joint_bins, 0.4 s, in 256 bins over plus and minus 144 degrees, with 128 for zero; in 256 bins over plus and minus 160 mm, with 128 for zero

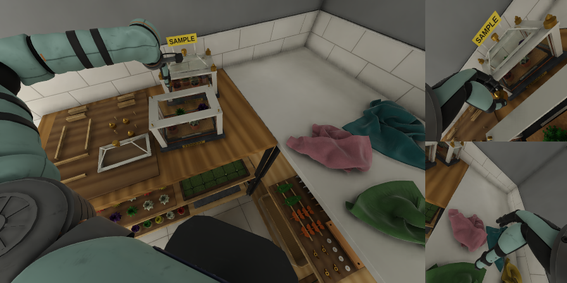R joints -32 113 66 121 120 -78 58, 427 -299 287, 0 0 -100, 98 20 0, 81, tips 13 -10 103, 18 89 104, 3 90 105. L joints 90 86 -79 107 90 -89 108, 558 376 162, 0 0 -100, -83 -56 0, 15, tips 13 -25 104, 21 -54 106, 5 -52 105. Torso joints 204. Base. Head 20 47. Camera 155 28 493, 50 23 -83, 34 -94 -6

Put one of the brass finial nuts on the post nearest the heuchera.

128 128 128 128 128 128 128 255 128 128 128 128 128 128 128 128 128 134 115 128 123 132 118 138 2 128 129 129 128 128 128 128 128 128 128 128 128 128 128 128
